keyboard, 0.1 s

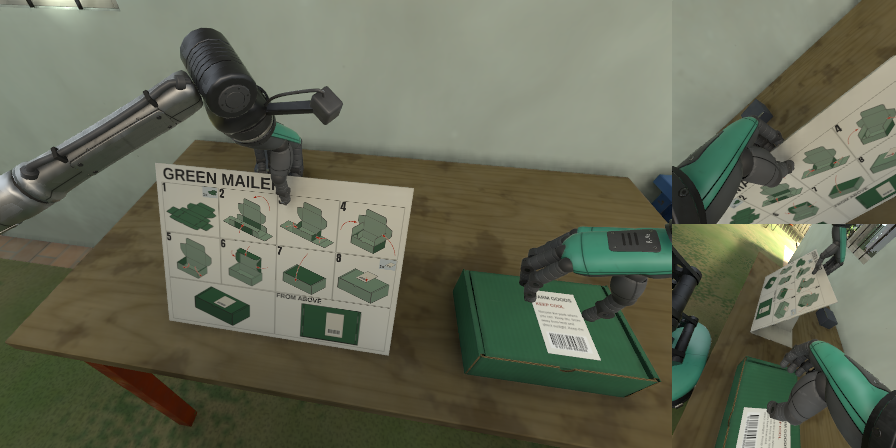R 303 366 216, 0 100 0, -88 0 47, 55, tips 15 12 124, 21 82 125, 4 81 125, -12 82 121, -27 85 109. L -78 312 379, -2 99 -12, -22 -13 -97, 0, tips 15 -37 124, 22 -51 124, 3 -50 125, -13 -51 122, -27 -55 109. Base. Head 0 40. Camera 1334, 0 71 71, 100 0 0

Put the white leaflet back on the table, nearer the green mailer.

L> thumb 0 4 1 index 1 -2 1 middle 0 -2 0 ring 0 -1 0 little 0 -1 0
